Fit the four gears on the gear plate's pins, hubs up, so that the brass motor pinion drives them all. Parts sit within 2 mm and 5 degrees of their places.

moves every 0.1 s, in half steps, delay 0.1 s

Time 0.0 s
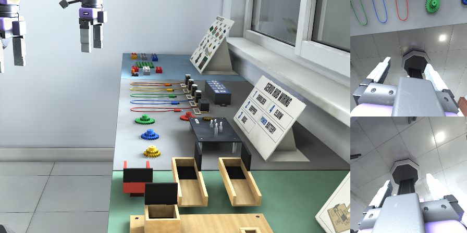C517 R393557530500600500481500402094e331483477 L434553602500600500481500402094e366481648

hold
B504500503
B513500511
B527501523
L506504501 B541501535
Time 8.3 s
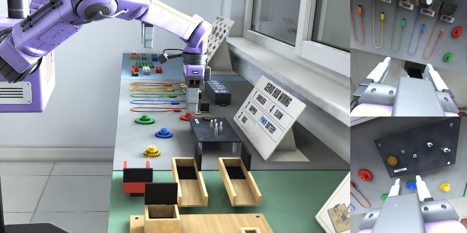C517 R512585545499600500506500400040e456507489 L476554641500600500516500401094e397481660

R408526493500494500500e467488462
R437524496500496500500e481496475
R461520497499496502500e491500487
R480512499e498502495
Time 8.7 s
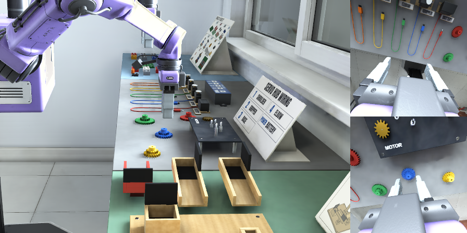C517 R497589544500600500509500400040e450504482 L476553641500600500516500401094e397481660

hold
hold
hold
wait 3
R502518501
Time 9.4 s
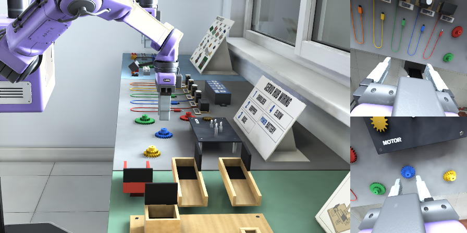C517 R495591544499600500510500401040e449504481 L476553641500600500516500401094e397481660

R505534503
R505550503
R505550503
R500540500
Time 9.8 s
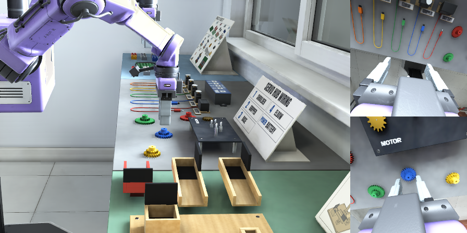C517 R496595544499600500510500401040e451506482 L476553641500600500516500401094e397481660

R500524500e509512500
R498510499e504508495
hold
hold
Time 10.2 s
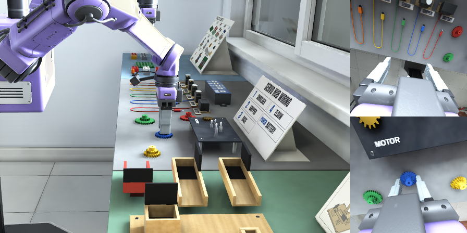C517 R496601544499600500510500401040e454508483 L476553641500600500516500401094e397481660

R500500500500500500460
hold
hold
hold
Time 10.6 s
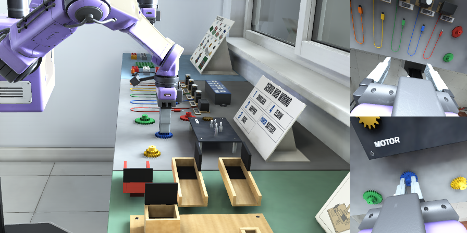C517 R496601544499600500510500401016e454508483 L476553641500600500516500401094e397480660

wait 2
R500486500
R504470500
R520442501500502500500
R541422502500504500500e491484509
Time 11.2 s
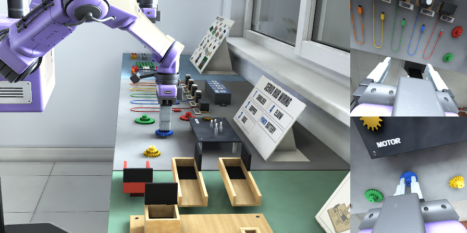C517 R496598544500600500510500401016e453507483 L476554641500600500516500401094e397480660

R573418504498506499500e506490525
R601430507498506499500e522502542
R621452507498506499500e539514557
R627470508501506498500e547526565
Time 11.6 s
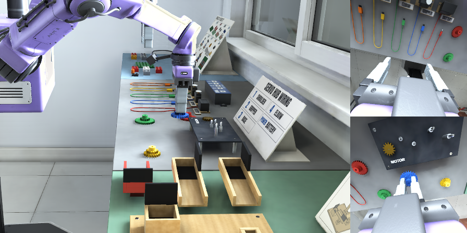C517 R510584545499600499507500400016e453505486 L476553641500600500516500401094e396481660

R616490507501508498500e547534563
R597506507e542538556
R564516504500506496500
R539520501
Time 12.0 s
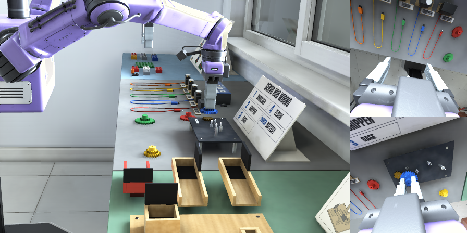C517 R529583546499600500503500400016e462511498 L476553641500600500516500401094e396481660

R516516499
hold
R500504500500500500500
hold
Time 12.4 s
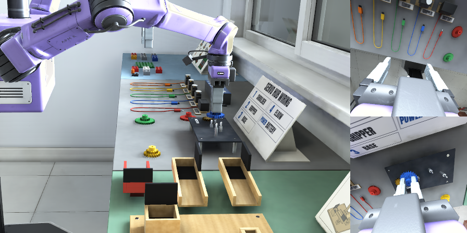C517 R532585546501600500502500400016e464513500 L476553641500600500516500401094e397481660

hold
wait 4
R500502500
R501506503
R501510503
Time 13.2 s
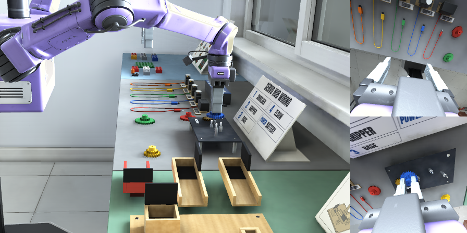C517 R532585547501600500502500400016e464513500 L476553641500600500516500401094e397481660

R501512503
R502512501
R500514500
R500514500
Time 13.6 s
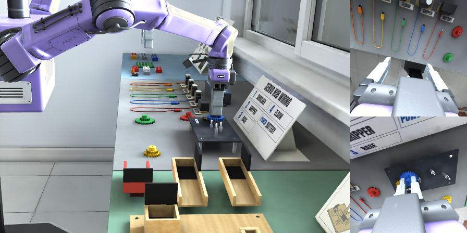C517 R533587547501600500502500400016e464514501 L476553641500600500516500401094e397481660

R498514499
R500514500
R500514500
R500510500
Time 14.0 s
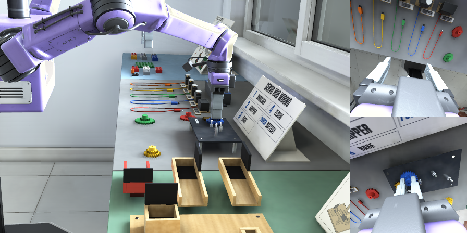C517 R533590547501600500502500400016e465515501 L476553641500600500516500401094e397481660

hold
R500500500
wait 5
R500500500500500500515
R500500500500500500509
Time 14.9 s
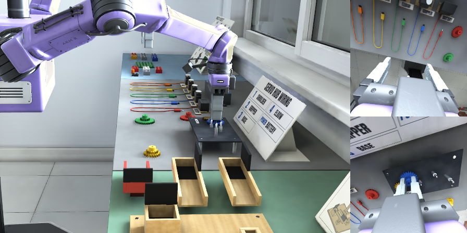C517 R533591547501600500502500400016e465515501 L476553641500600500516500401094e397481660

hold
hold
R500496500
R500486500
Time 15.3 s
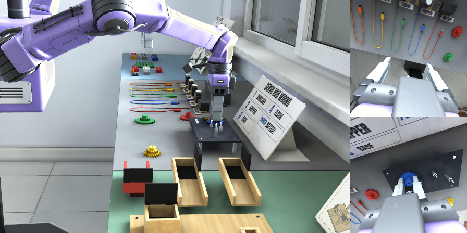C517 R533591547501600500502500400025e465515501 L476553641500600500516500401094e397481660

R495472496500500500515
R480456482500498500500
R458452462500496500500
R434460439
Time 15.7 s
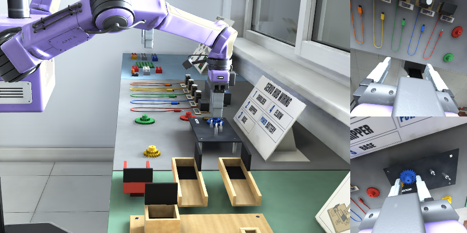C517 R532587546501600500502500400040e464513500 L476554641500600500516500401094e397481660

R415478423499496502500e439468402
R407494413499496502500e432482392
R405506412501496503500e429496390
R405514412501496503500e424508395
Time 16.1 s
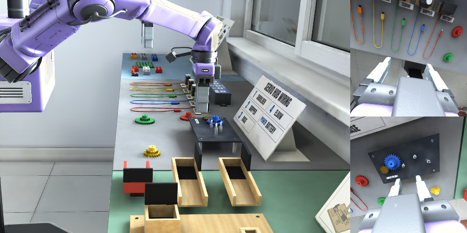C517 R519582534501600500505500400040e454507484 L476553641500600500516500401094e397481660

R404520414501496503500e423520398
R408524415499494502500e422532405
R412526420e424544410
R424528432498496504500e432550425
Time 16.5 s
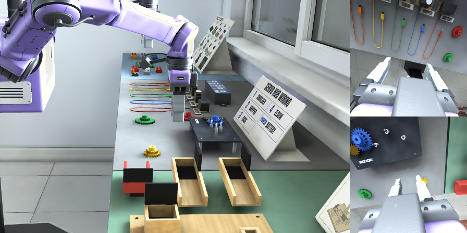C517 R503584519501600501507501400040e440510465 L476553641500600500516500401094e397481660

R438526448e446560436
R457524464498496504500e466558455
R475518479e480548468
R488514488
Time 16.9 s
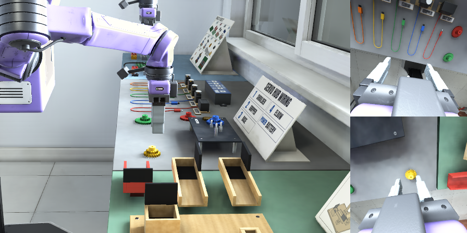C517 R491589508500600501509501400040e429520453 L476553641500600500516500401094e397481660

hold
R498502499
hold
hold
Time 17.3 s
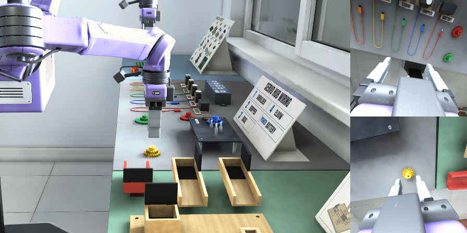C517 R490590507500600500510500401040e428523451 L476554641500600500516500401094e397481660

hold
hold
R499516502e503516495
R497534501e506530492
R497550501
